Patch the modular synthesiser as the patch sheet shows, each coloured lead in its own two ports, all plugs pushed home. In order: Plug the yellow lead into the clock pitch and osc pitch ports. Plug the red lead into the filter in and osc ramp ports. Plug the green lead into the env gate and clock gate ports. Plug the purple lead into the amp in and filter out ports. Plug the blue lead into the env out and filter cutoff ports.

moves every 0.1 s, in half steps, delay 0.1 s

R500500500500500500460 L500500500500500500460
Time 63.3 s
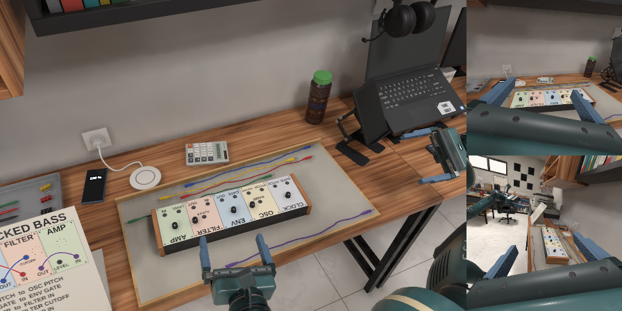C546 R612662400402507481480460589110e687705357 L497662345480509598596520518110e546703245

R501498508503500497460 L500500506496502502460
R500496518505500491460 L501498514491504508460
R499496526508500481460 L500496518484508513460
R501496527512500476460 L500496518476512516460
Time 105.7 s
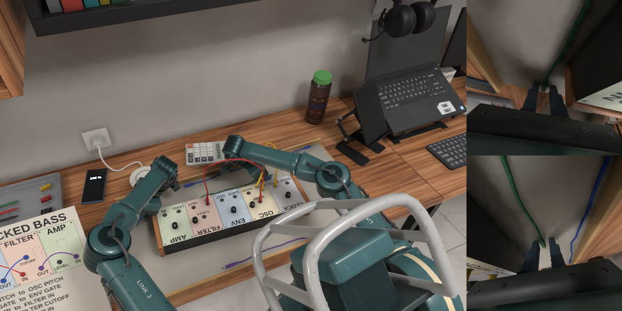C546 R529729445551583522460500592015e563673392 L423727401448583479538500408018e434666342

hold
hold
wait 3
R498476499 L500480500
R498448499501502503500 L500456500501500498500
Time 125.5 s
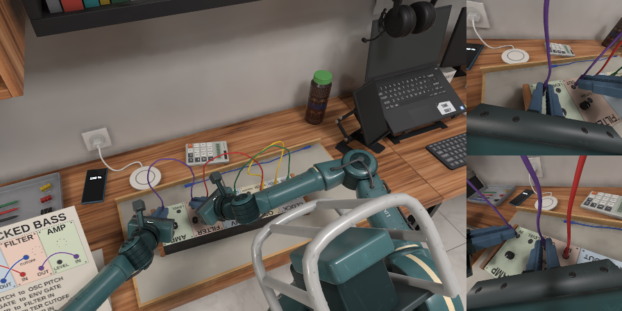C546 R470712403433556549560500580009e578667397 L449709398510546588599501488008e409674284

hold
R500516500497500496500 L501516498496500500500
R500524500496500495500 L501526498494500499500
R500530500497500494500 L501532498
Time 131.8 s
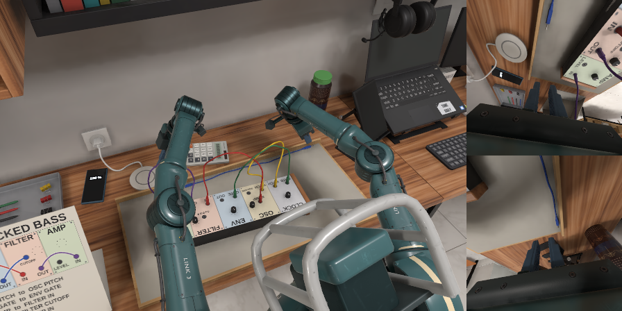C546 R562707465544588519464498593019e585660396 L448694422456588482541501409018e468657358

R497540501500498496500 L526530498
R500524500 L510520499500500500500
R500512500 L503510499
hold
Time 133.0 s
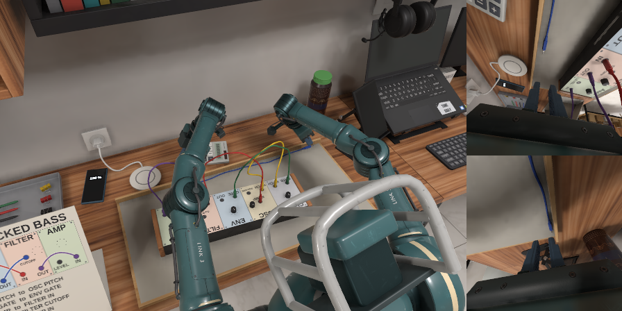C546 R567716476548586520462500592019e588665405 L460700431453586480538500408018e473658367

B509491500
hold
hold
hold
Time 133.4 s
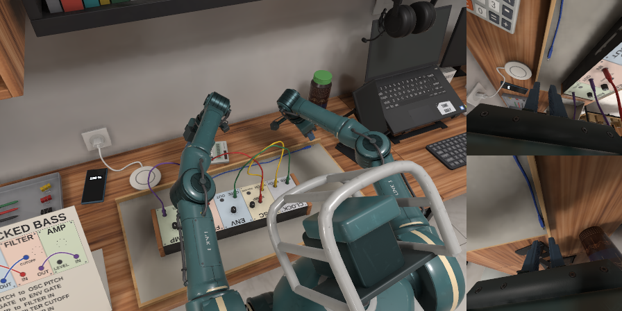C546 R569716480548586520462500592019e591665412 L462700436453586480538500408018e476659373

hold
hold
R507510492500498500500 L500506500
R513524484500496500500 L501512498
R513534484 L503520499499500502500
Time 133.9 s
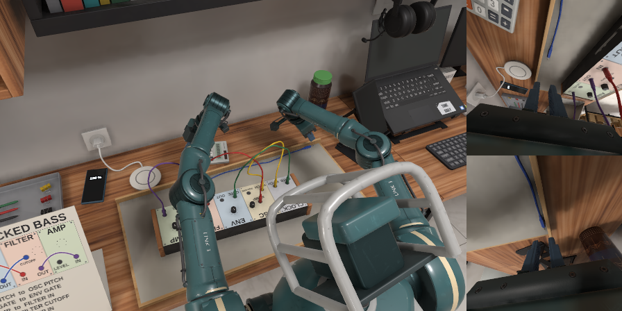C546 R570716479548586520461500592019e593665411 L462700436453586480538500408018e476659373

R508538490 L503522499
R502534496 L501526498498500504500
R501526498 L502526496
R499518502 L504526497498500504500
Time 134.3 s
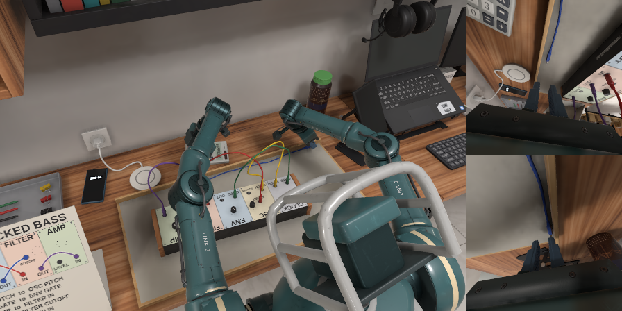C546 R572724477547586521460500592019e598667412 L463705435451585479538500408018e475660373

R498516504 L501524498
R498512504 L503526499501500503500
R500508500 L501526498501498503500
R502504496 L502524496
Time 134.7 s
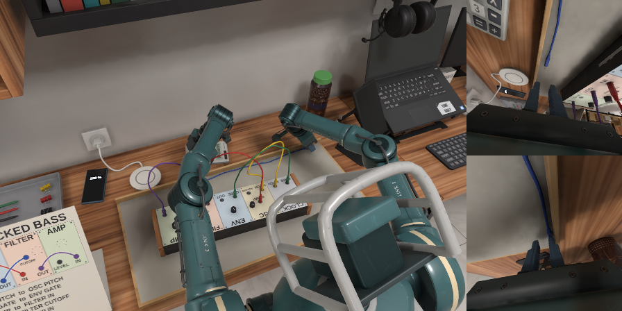C546 R571727477547586520460500592019e597669412 L463710435450584479538500408018e474662373

R503504495 L503524499499500502500
R506504489 L503522499
R506504485 L503520499
R507504483 L500516500
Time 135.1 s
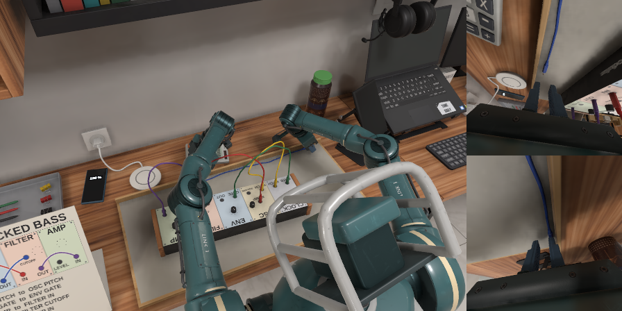C546 R572727476547586521460499592019e599668412 L464715435448583478539500408018e474665374

R506502485 L500512500
R506502485
R507502488 L500502500
R504492493
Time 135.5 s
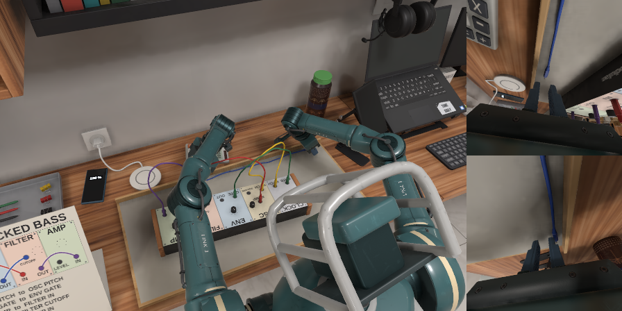C546 R573728473547586521460500592019e603667412 L464718434448583478539500408018e474666374

R500484500
R486476517
R475472532
R480476523 L500500500
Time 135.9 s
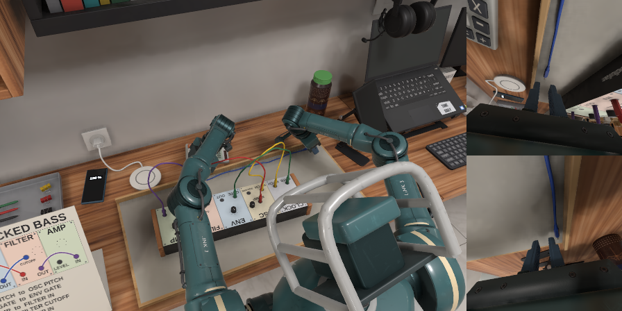C546 R573725474547586521460500592019e602666412 L464718435448583478539500408018e474666374

R491482509
R499488502
hold
hold
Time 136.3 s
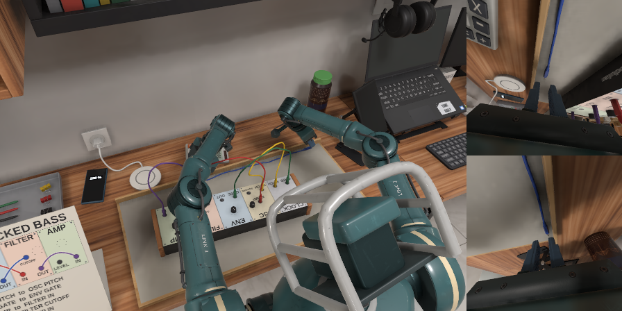C546 R570721477547586520460500592019e596666412 L464718435448583478539500408018e474666374

R500500500
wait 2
R506512501500496500500
R511524504500494500500
R509530505
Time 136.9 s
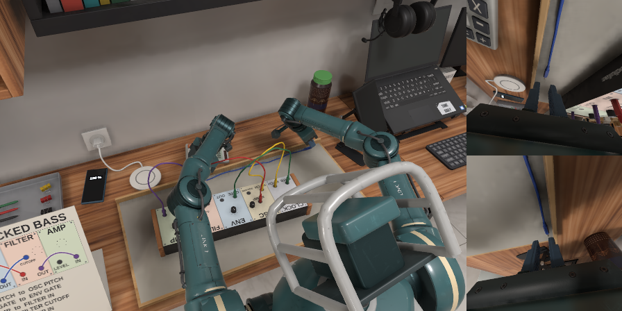C546 R571722477547586521458500591019e597666412 L464718434448583478539500408018e474666374

R503526504500498500500
R499520502
R500514500
R501506498
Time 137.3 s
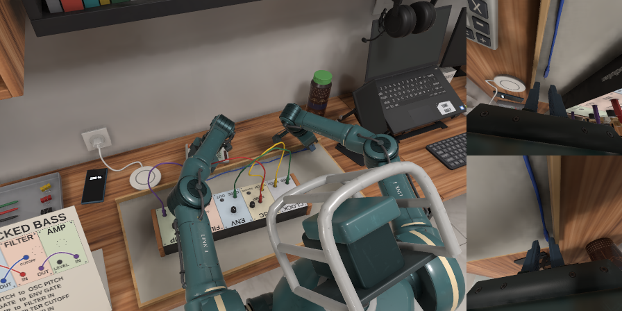C546 R571727477547586522457500590019e598668412 L464718435448583478539500408018e474666374

R503502495
R506502489
R508502486
R509502484
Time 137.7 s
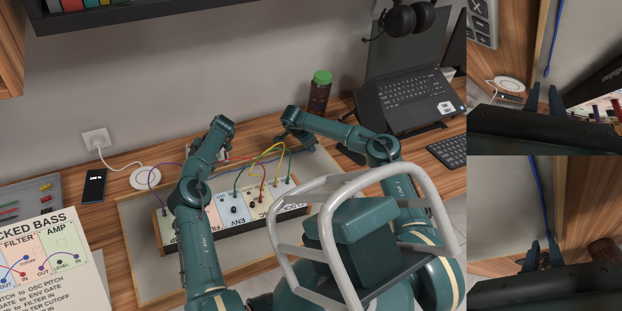C546 R572727476546586522457500590019e600668412 L464718434448583478539500408018e474666374

R509504484
R508502486
R507500488
R505496491
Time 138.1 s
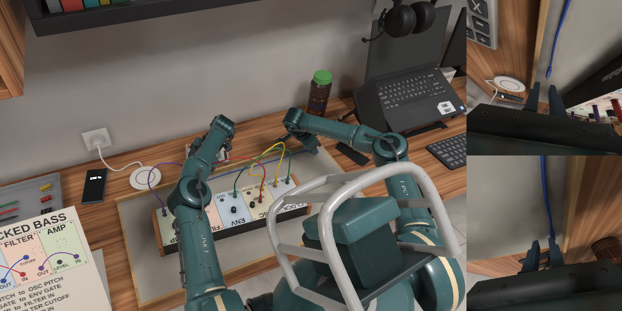C546 R573727473546586522457500590019e604667412 L464718434449583478539500408018e474666374

R500486500
R485476515
R474472527
R479476521
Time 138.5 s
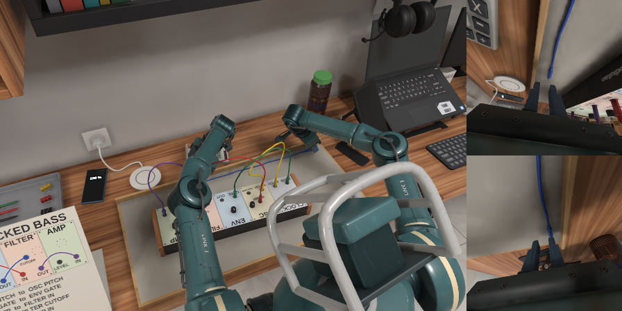C546 R572724474546586522457500590019e603666412 L464718434448583478539500408018e474666374

R493480508
hold
R500496500
R500500500
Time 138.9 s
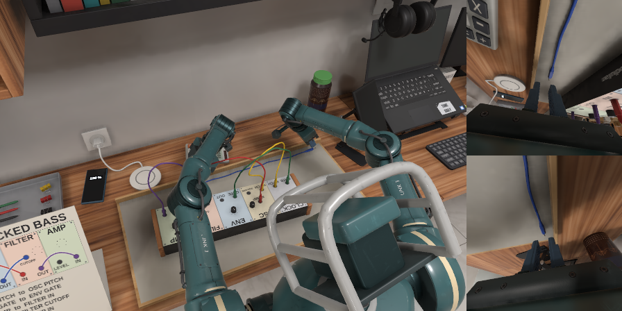C546 R570721476547586522457500590019e598665412 L464718435448583478539500408018e474666374

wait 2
R500504500 L506504494500490500500
R500508500 L509508487500482500500
R502518501 L509518489500486500500
R502524501 L504524493
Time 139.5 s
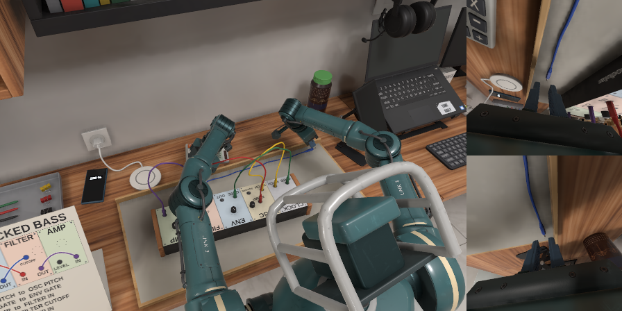C546 R570721476546586522457500590019e598665412 L465719433450583475544500410018e474667374

R500526500 L502528496
R500526500 L500526500
R500522500 L500522500
R500518500 L500518500
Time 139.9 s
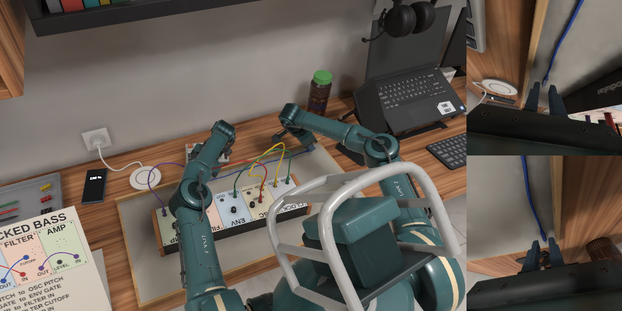C546 R570726476547586522457500590019e598668412 L465724432451583474547500412018e474669374

R500510500 L500512500
R500508500 L500508500
hold
L500502500
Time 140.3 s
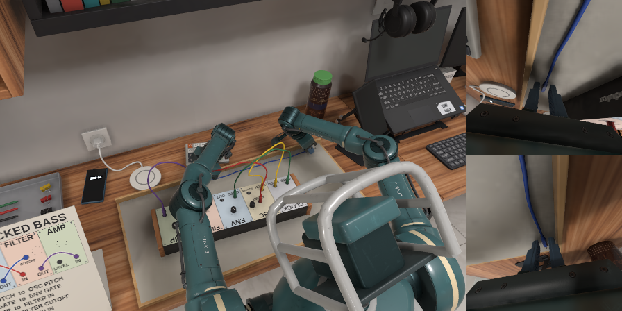C546 R570729476547586522457500590019e598669412 L465727432451583474547500412018e474671375

R498500499500500500482 L500500500500498500482
hold
hold
hold
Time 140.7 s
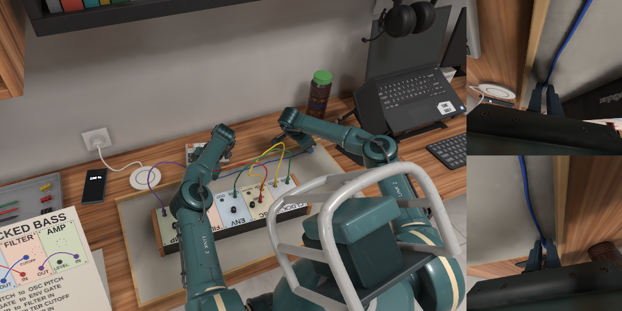C546 R570729476547586522457500590010e598669412 L465727432451583474547500412011e474671375

hold
hold
R500476500 L500478500
R500448500502500501500 L499454502
R501424498504506509500 L500434500510494499500
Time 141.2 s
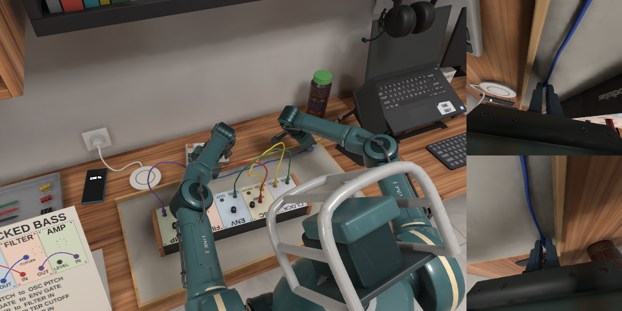C546 R570726476547586522457500590009e598669412 L465724432451583473547500412008e474670375

R501418498504512518500 L501430498519486494500
R501424494504516525500 L500430496525480491500
R499432490504516530500 L500438491528478490500
R497434485506516531500 L501438487530476491500
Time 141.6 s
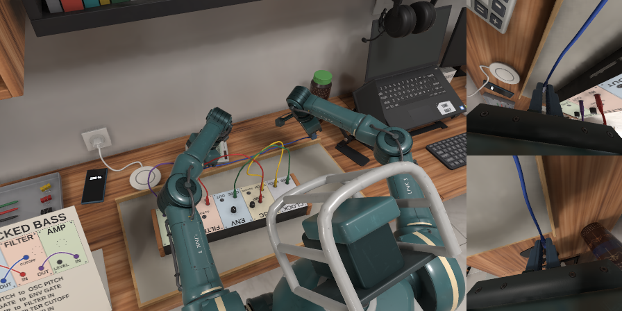C546 R570710475536591521466491594009e603661411 L465710432457588481557510418008e469661371

R495430479506518531500 L500432484530476491500
R495428477506518531500 L501426482530476491500
R495428477503518531500 L502426483530478491500
R495428479504518530500 L502428483530478491500
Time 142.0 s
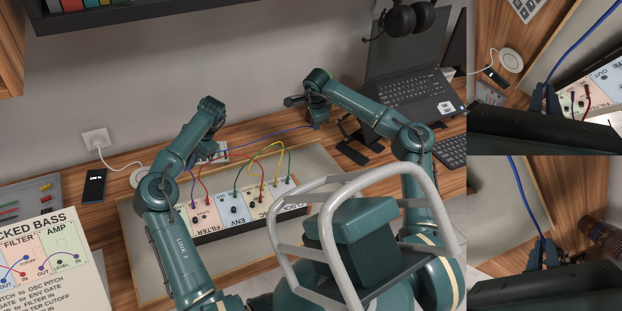C546 R569695471517596522481481596009e613655408 L466695428464593495571523433008e458650363

R495426479506518531500e537472482 L501428482530476491500e469456453
R494426478506518531500 L501426482530476491500
R493426476506518531500 L501426482530478491500
R492430477506518531500 L502428483530478491500
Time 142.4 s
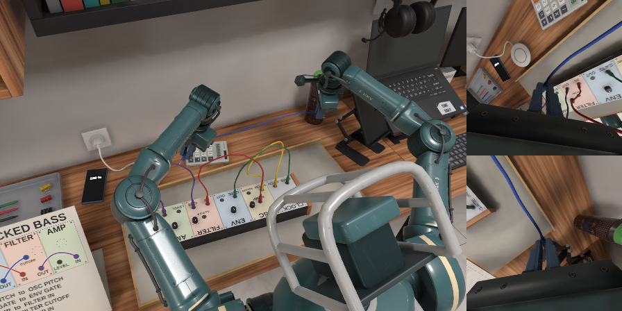C546 R568679466498597525500475597009e621649405 L466679424470595511582531452008e451641353

R490430476506518531500 L500432484530476491500
R485438473506518531500 L500436484530476491500
R478444470506516531500 L495446484530478491500
R473452469506516531500 L495452484532478492500
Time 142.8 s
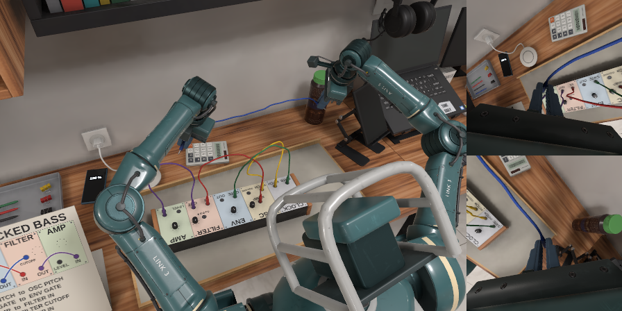C546 R565665461481593531519473594009e627647401 L466665421473592527591534475008e446636344

R468456467505518532500 L494456483532476492500
R466460466503518531500 L494456483531476490500
R466458466506518531500 L494458483530478491500
R464458466506518531500 L495460484530478491500
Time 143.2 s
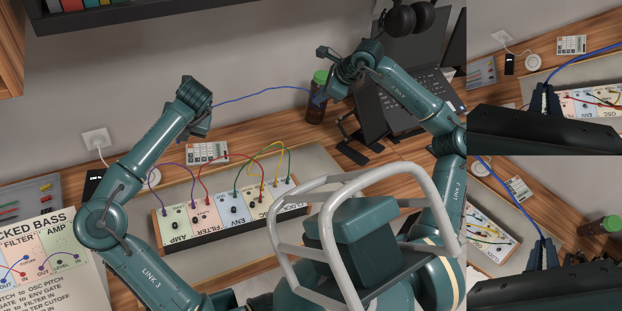C546 R558656454465586538537476590009e633646398 L465655417473586543595531498008e441633335

R465460465506518531500e518492485 L495462484530478491500
R461468463506516531500e519494486 L494468483530478491500e485494460
R460476457506516531500 L494476478530478491500
R454488454506518531500 L493486476532476492500
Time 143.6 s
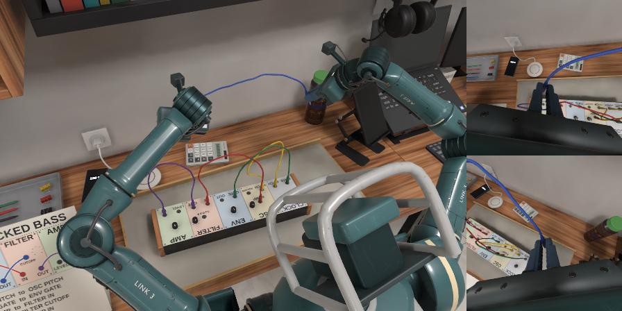C546 R550648446452574547553482583009e637645396 L463648413470577557595523520008e438632327

R452496451506518531500 L491496475530476491500
R450498450505518532500 L494500474530478491500
R451500448505516532500 L494500474530478491500
R449500444503514527500 L493500471526480494500
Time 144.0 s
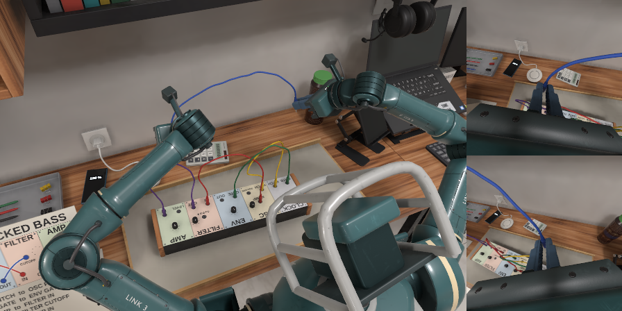C546 R540647436444560557567492574009e639645394 L462647408464564567591510540008e433634319

R448500446503512520500 L491502470519484494500
R456500455502508513500e476474498 L493502476512490495500
R468502467 L494500483
R483500481 L499498490
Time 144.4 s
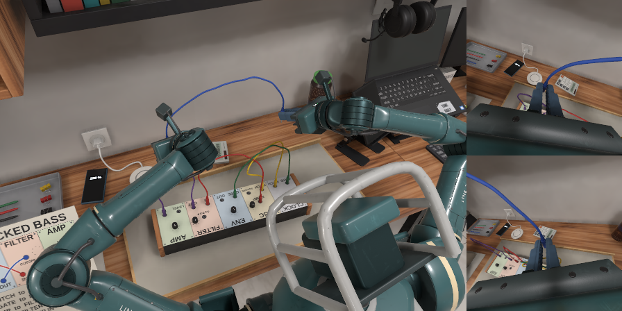C546 R530647425441551563573499569009e635641394 L460647402459557571587500550008e430636314

R493500492 L500500496500500500500
L500500500
R500500500
hold
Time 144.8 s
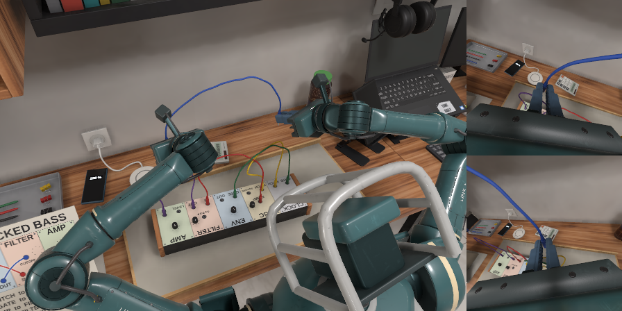C546 R529647423441551563573499569009e634640394 L460647401459557571587500550008e430636313

hold
B499501500
B491504500
B477510501
B463516501
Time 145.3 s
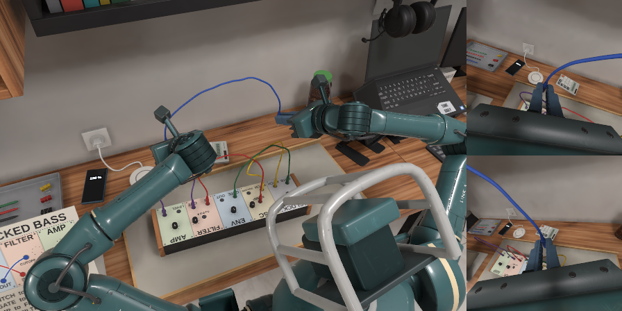C546 R529648423441551562573500569009e633640393 L460647401459557571587500550008e429636312

B455519501
B455519501
B463516501
B476510501
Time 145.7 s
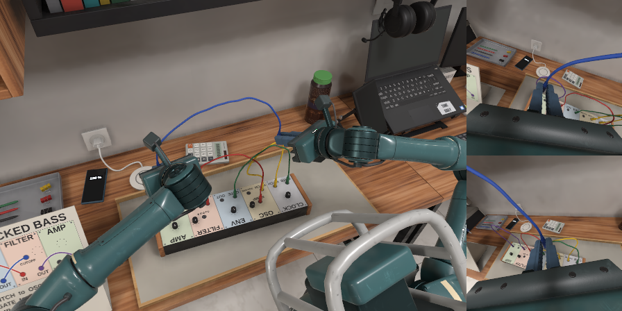C546 R527647401441551562572499569009e631640375 L458647378459557571587500550008e428636293

hold
hold
hold
hold
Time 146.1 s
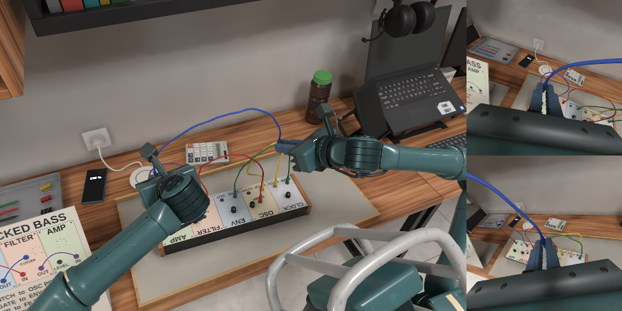C546 R526648397441551562572499569009e631640368 L457647375459557571587500550008e427636285

hold
hold
hold
hold
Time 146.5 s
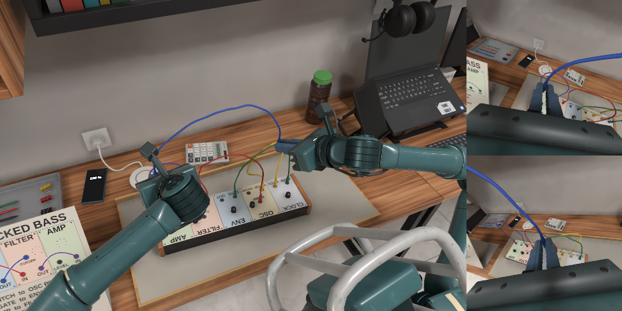C546 R526647397441551562572499569009e631640368 L457647375459557571587500550008e427636286

hold
R486516504 L504512500
R471536507 L509526500
R453556515 L515542502
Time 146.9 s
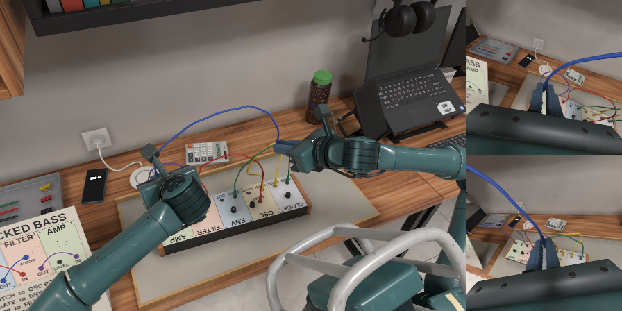C546 R525648397441551562572500569009e630640369 L458648374459557571587500550008e427637286

R442568518 L518552501
R440576517 L520560502
R445582513e451518526 L517564503
R454590504499502502500e457522524 L516572504e497510517
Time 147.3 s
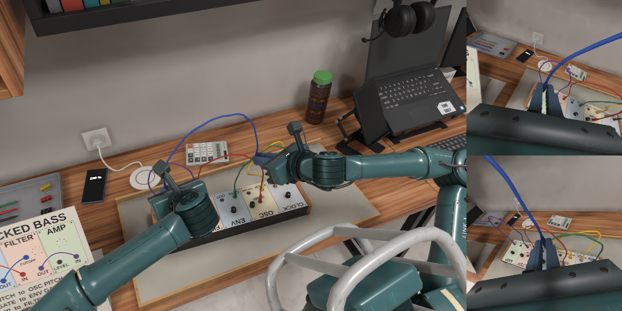C546 R514662400441551562572499569009e621643374 L461658375458557571587500550008e427639289

R460594498e459530525 L514582508e497512521
R462598499e458538527 L513586510e496518528
R460598505e453544527 L510586510e499522531
R460598510e451550526 L509586512e499522534
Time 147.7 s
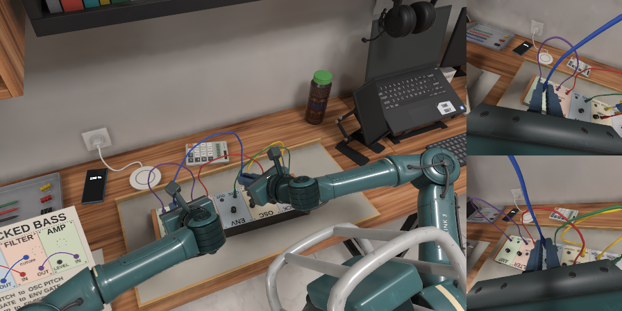C546 R505682401441551563573500568009e611649380 L464675376458557571586500550008e426642293

R458592518e451552523 L504582518e500524537
R453574535e452544517 L490566534e499526531
R450552548e455536511 L479548546e498524524
R465538538e469528506 L481538535e497520517
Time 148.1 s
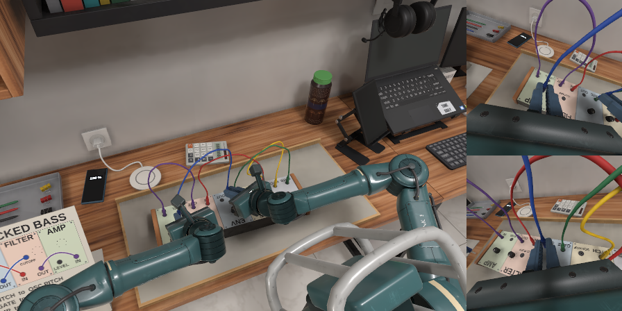C546 R494702406441551562573500568009e601659384 L464693383458557571586501550008e426647301

R486532517e485522506 L491532516e496516511
R497520505502500501500e496514503 L498522503e496512507
R499508502 L499510502e499504502
hold
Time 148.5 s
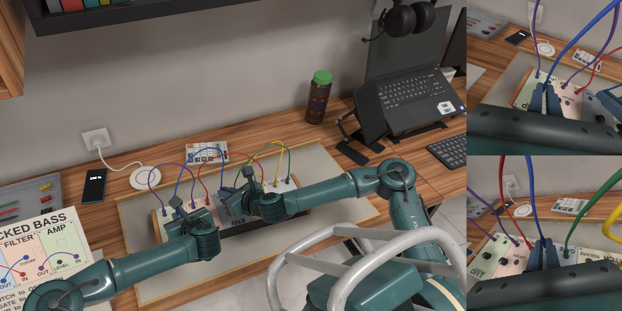C546 R491708410441551563573500569009e596664386 L462699386458557571586500550008e426650304

R500500500
hold
hold
hold
R501504498
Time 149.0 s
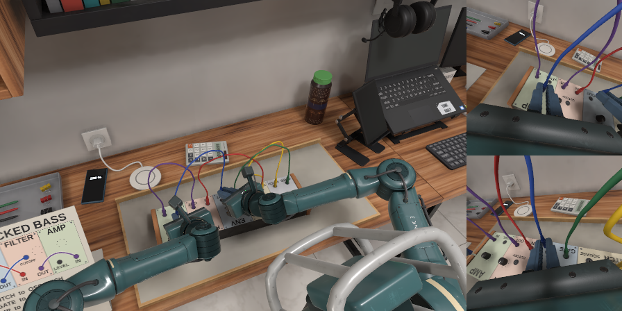C546 R491708410441551563573500568009e596664386 L462699386458557571586500550008e426650304

R503508499502500501500
R502512501
R500514500
R500512500
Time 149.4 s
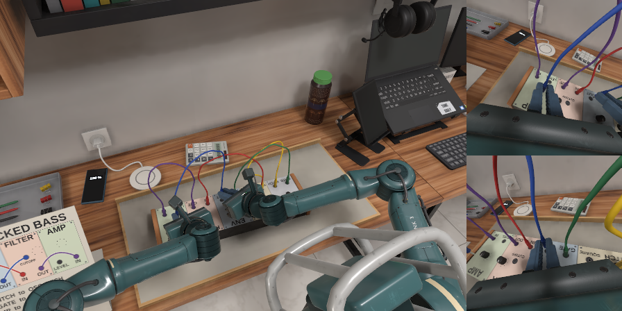C546 R491710410441550563573500569009e597665386 L462699386458557571586500550008e426650304

R500512500
R500514500
R500514500
hold
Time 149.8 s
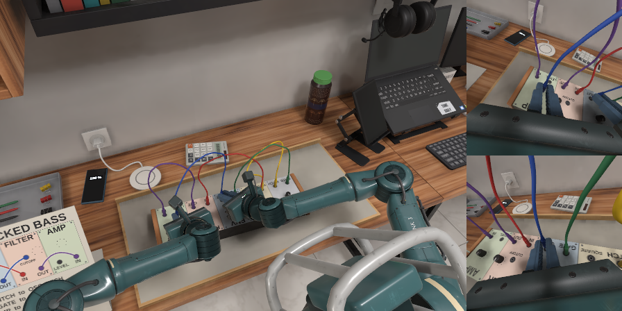C546 R491712410441550563573500569009e596667386 L462699386458557571586500550008e426650304

R500508500
hold
hold
R500516500497500496500
R500526500496500495500
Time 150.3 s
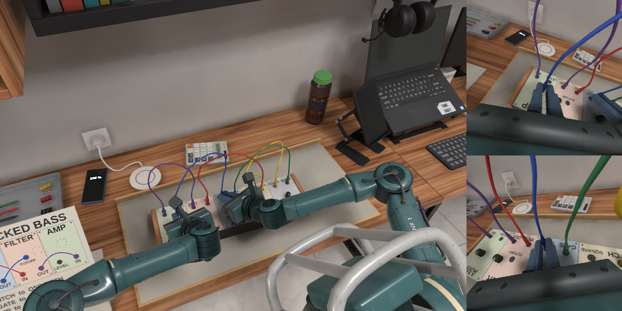C546 R491713410441549563573500569009e596668386 L462699386458557571586500550008e426650304

R502530501496500495500
R503532499494500494500
R503534499
Re496500500
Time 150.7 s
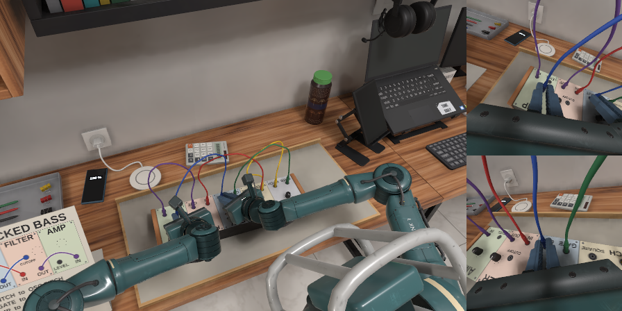C546 R491715410441550563573499569009e596669386 L462699386458557571586500550008e426650304

hold
hold
hold
R502518501495500497500
R500508500497500498500
